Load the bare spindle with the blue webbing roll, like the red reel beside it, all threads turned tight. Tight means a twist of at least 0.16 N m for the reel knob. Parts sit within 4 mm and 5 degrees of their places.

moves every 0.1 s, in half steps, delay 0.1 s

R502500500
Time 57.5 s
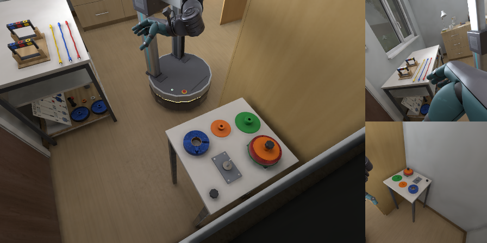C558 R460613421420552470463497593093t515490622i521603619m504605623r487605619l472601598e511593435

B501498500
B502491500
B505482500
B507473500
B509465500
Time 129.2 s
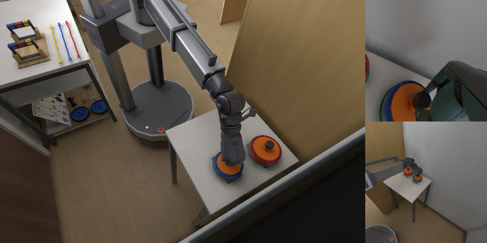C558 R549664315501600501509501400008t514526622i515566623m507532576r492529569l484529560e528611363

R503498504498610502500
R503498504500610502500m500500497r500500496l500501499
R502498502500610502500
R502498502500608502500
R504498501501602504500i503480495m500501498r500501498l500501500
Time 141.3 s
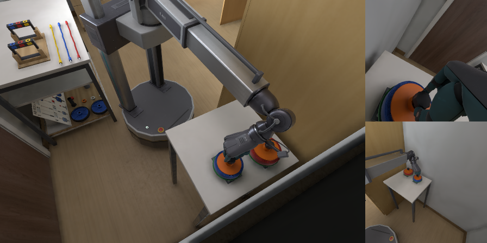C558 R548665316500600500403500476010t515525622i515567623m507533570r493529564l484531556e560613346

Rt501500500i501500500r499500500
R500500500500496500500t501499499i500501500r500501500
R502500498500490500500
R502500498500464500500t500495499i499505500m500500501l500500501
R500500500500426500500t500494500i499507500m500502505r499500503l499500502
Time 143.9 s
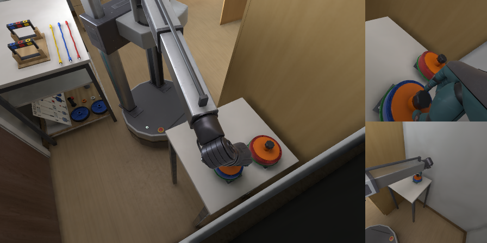C558 R549665315500600500590500544021t515520622i515576623m506536586r492531578l482532570e517612323

R502500500500502500500t499509500i500490499
R500500500500504500500t500510500i501489499
R500500500500508500500t500506501i500497500
R500500500500518500500t501509497i501489498m500499499r500499498l501500499
R500500500500554500500t503521492i504476494m500498496r500499496l501499496
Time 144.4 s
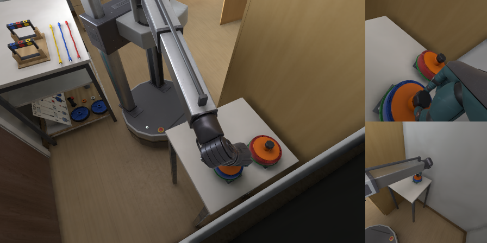C558 R549664315500600500591500541011t515526623i515569623m506537586r492531578l482532570e517612324

R500502502500592500500t505530486i506466488
R500500502498608500500m500498496r500499496l502499496
R500500502498610500500t505531486i505466488m500498496r500499496l502500496
R500500502498610500500m500499496r500499496l501500496
R500500502498610500500t506531486m501499496r500499496l501499496
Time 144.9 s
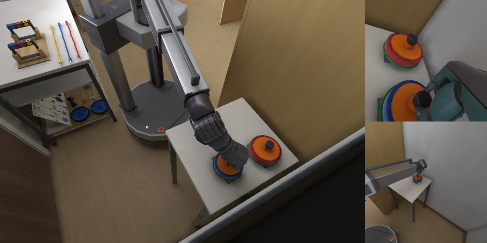C558 R549665315500600501593500464008t514528622i515567623m506534582r492530574l483531565e513612345

R500500502498610500500m501499496r500499496l500499496
R500500502498608500500m500499496r500499496l500500496
R502500502498608502500m500499496r500499496l500500497
R502500500498610502500m500499496r500499496l500500498
R502500500498610502500m500499496r500500496
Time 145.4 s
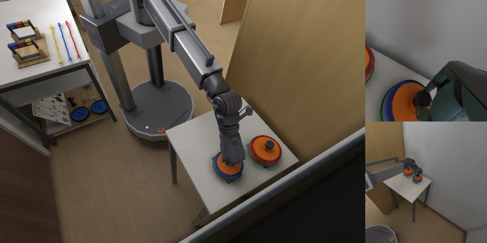C558 R549665316501600501517501402007t514528621i516567623m507533575r492529568l483531559e528612363

R502500500498610502500
R502498500499594504500t506531486m500500497
R502498500501576504500
R500498500500566502500t508531486m500501498r500501497
R500498500500564502500
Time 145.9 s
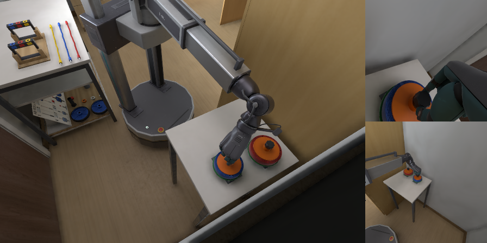C558 R549665316501600500433501426006t512528621i516567623m507532571r492528565l483531557e550612359

R500498500500564502500
R500498500502560502500t512531486
R498498500502540502500
R498498502t516531486
hold
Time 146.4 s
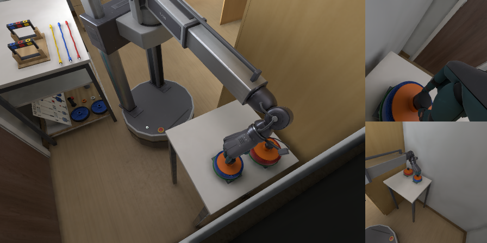C558 R549665315500600500405500469006t508528621i518566623m507533570r493529564l483531557e559613348

Rt517532485
R500498500500500500500
hold
Rt518533484
hold
Rt515530487i503469489
Rt508514496i500486497r500500499
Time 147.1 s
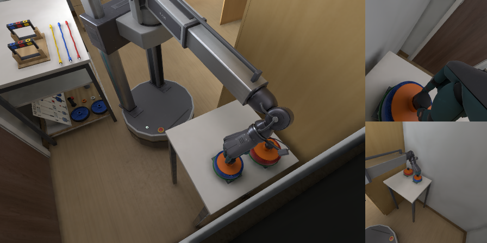C558 R549665316500600500405500469007t509527621i518566623m507533570r493529564l483531557e559613348

Rt499500500i500501500r500500501
R500498502r499500500
Rt501500500i500501500r500500499
Rt502500500i500501500r500500499
Rt501499500i500501500
Rt502494500i500505500m500500503r500500502l500500502
Rt504492500i498510500m500502508r499499505l500499505
Rt505492500i498511499m500502509r499501509l500501506
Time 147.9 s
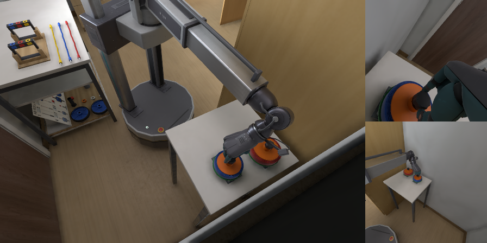C558 R549665316500600500405500470012t509524622i518570623m507533570r493529565l483530557e559613348

Ri498506499m499502509l500501505
Rt502498500i499501499m499502508r500501505l500502508
Rt501500500i499499500m500502507r499502505
R500498500m500501505r500501503l500501506
R500480500t501497500i500503500r500501502l500501502
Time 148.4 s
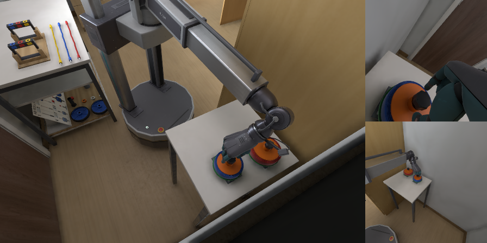C558 R549665316500600500405500470026t514516622i516578623m506535584r492530575l482531567e560612348

R500454500t501493500i500507500r500500501l500501502
R492438512t500490500i500510499
R485436529t500491500i500509499
R479446547
R474464556i500502500
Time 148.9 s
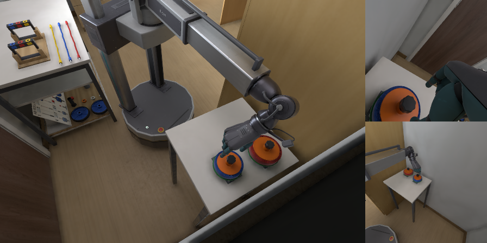C558 R547653319500600500405500470039t515508622i515588622m506536586r491531578l482532570e558602351

R473476552
R478482543
R487490527
R496496509
R500500500
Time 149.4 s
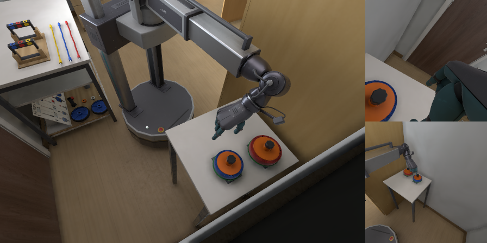C558 R541646331500600500405500470043t515505622i515590622m506536586r491531578l482532570e552596363

hold
hold
hold
hold
hold
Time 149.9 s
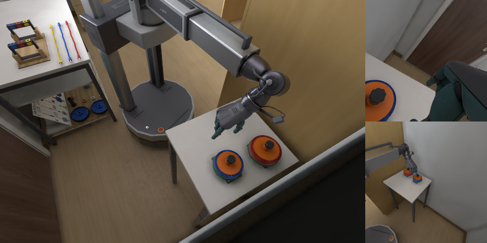C558 R541646332500600500405500470043t515505622i515590622m506536586r491531578l482532570e552596363

hold
hold
hold
hold
hold
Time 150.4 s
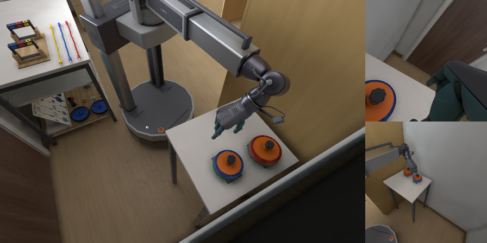C558 R541646332500600500405500470043t515505622i515590622m506536586r491531578l482532570e552596363

done
